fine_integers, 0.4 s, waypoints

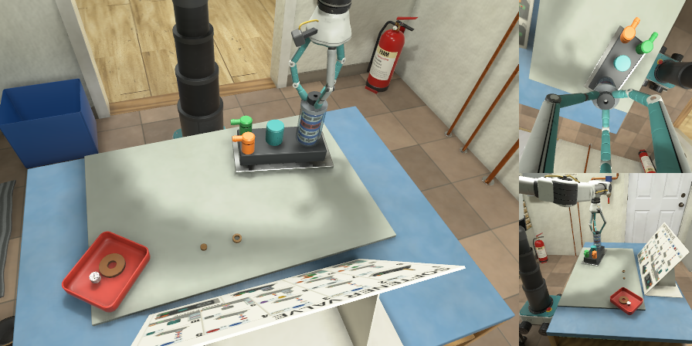R 477 185 981, 0 0 -100, -99 14 0, 28, tips 0 -20 198, 18 10 199, -18 11 198. Base. Camera 1054 -147 1484, -61 23 -76, 30 95 5
47651,18456,98094,-20631,23663,38,2796,0,-1970,19828,1802,1041,19872,-1753,1088,19836,0,0,0

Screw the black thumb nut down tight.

47723,18432,98102,-6201,30776,49,1316,0,-512,19407,52,-27,19229,31,-81,19138,-1,64,0
